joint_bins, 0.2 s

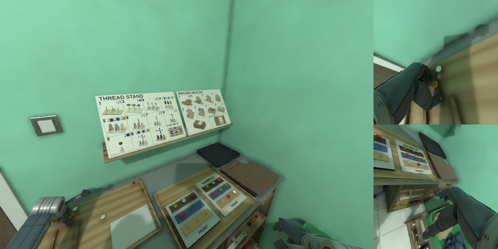R joints 93 15 -56 135 22 -101 -4, 345 -363 107, 5 -4 -100, 95 -31 6, 96, tips 15 -12 123, 21 106 124, 4 106 125, -13 107 122, -28 104 102. L joints 53 51 -49 61 17 -66 33, 589 509 3, 0 0 -100, -75 -66 0, 7, tips 18 -31 106, 18 -62 107, 7 -43 73, -10 -40 65, -21 -39 59. Torso joints 533. Base. Camera 125 -9 636, 94 -10 -33, -10 -99 0

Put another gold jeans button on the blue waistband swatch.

128 128 128 128 128 128 128 255 128 128 128 128 128 128 128 128 128 128 128 128 128 128 128 129 131 130 136 131 120 124 0 128 127 127 128 130 127 128 128 127 128 128 127 128 128 127 128 128 128 128
